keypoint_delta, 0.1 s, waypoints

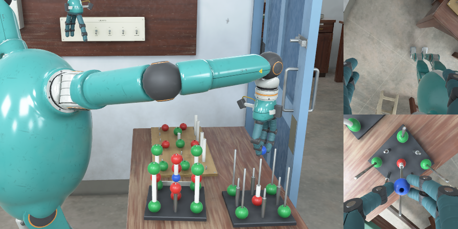R 253 470 1030, 0 100 0, 59 0 81, 17, tips 0 -18 145, 12 17 147, -12 17 146. L -397 268 1716, 0 100 0, 61 0 -79, 126, tips 0 75 145, 12 -74 147, -12 -74 147. Base. Camera 657, 0 34 94, 100 -1 0

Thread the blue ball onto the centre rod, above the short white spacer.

R500521500507500512491500490t500508497i500494498m500495498 L500499500 B500500500
